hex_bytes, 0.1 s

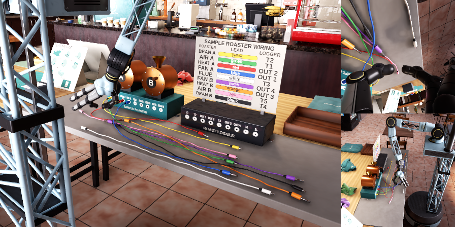R -321 492 1330, -41 87 26, -82 -22 -52, 17, tips 0 -21 158, 30 126 156, 0 19 160, -30 124 157. Base. Camera 586, 1 36 93, 100 -3 0

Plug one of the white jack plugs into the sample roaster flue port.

84B8BC80B7DD8446DEE44800800800800800800800800800800800800800800800
